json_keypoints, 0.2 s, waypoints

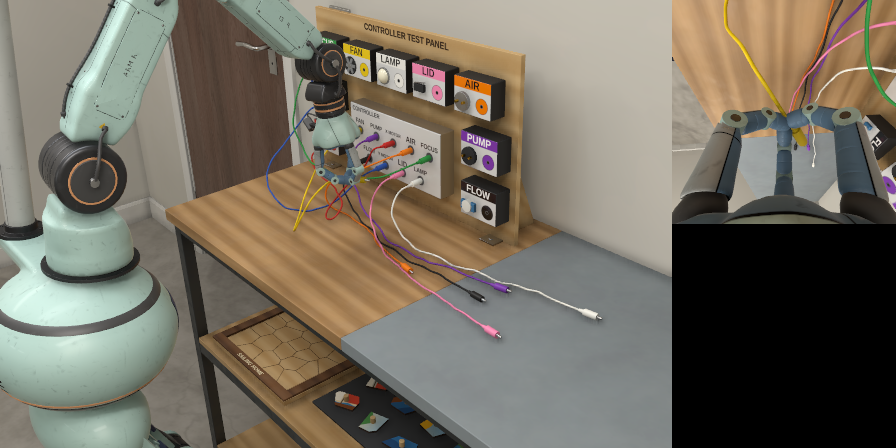R 470 -75 154, 8 -12 -99, 85 -52 13, 0, tips 0 1 131, 8 6 131, -8 5 131. Base. Camera -433 -1264 828, 53 72 -45, 79 -62 -7
{"arm": {"points": [460.1, -61.1, 273.2, 461.2, -69.7, 153.1, 478.1, -80.1, 155.7], "thumb": [0.0, 0.5, 131.2], "index": [8.4, 6.0, 130.6], "middle": [-8.4, 5.4, 130.9]}, "base": [0.0, 0.0, 0.000]}

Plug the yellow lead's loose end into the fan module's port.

{"arm": {"points": [484.3, -17.3, 302.8, 486.4, -26.0, 182.3, 512.9, -34.5, 186.7], "thumb": [0.0, 14.5, 119.2], "index": [-9.6, -5.0, 114.6], "middle": [10.6, -5.6, 113.9]}, "base": [0.1, 0.0, 0.000]}
